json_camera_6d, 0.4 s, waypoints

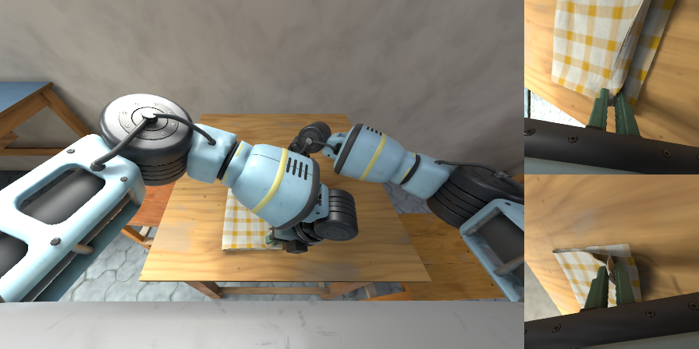R 31 26 579, -50 58 64, 87 31 39, 11. L 28 173 462, -49 49 72, 87 29 39, 12. Base. Head 0 52. Camera 1246, 0 -62 -78
{"right": {"position": [0.031, 0.026, 0.579], "rotation": [-0.023, -0.750, 0.661, 0.868, 0.313, 0.385], "gripper": 0.011}, "left": {"position": [0.028, 0.173, 0.462], "rotation": [0.024, -0.821, 0.571, 0.874, 0.295, 0.387], "gripper": 0.012}, "base": [0.000, 0.000, 0.000], "head": [-0.001, 0.902]}

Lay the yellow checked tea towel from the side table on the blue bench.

{"right": {"position": [0.028, 0.023, 0.576], "rotation": [-0.023, -0.750, 0.662, 0.881, 0.298, 0.368], "gripper": 0.018}, "left": {"position": [0.025, 0.171, 0.460], "rotation": [0.021, -0.817, 0.577, 0.887, 0.282, 0.367], "gripper": 0.018}, "base": [0.000, 0.000, 0.000], "head": [-0.003, 0.900]}
